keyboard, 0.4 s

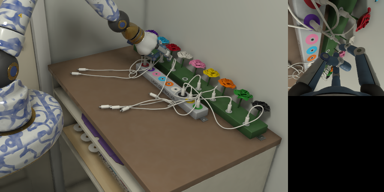R 103 643 1243, 69 67 27, 65 -74 18, 26, tips 0 28 102, 15 9 146, -15 9 146. Base. Camera 1585, 2 55 83, 100 -4 0

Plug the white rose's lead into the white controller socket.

> a14 r2 s78 k6 q3 j12 x1
